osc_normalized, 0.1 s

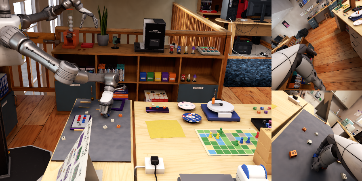R 568 -467 16, -4 -5 -100, -62 -78 7, 2, tips 17 37 122, 19 63 124, 7 47 79, -11 43 71. L 618 214 439, 0 0 -100, -100 0 0, 104, tips 9 10 133, 25 -112 135, 6 -113 135, -11 -113 131. Base. Camera 143 -1939 804, 35 86 -37, 93 -37 4

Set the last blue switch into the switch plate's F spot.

[0.000, 0.000, 0.000, 0.000, 0.000, 0.000, 1.00, 0.007, 0.013, -0.003, 0.000, 0.000, 0.000, 0.000, 0.000, 0.000, 0.000, 0.000, 0.000, 0.000, 0.000, 0.000, 0.000, 0.000, 0.000, -1.00, 0.000, 0.000, 0.000, 0.000, 0.000, 0.000, 0.000, 0.000, 0.000, 0.000, 0.000, 0.000, 0.000, 0.000, 0.000]
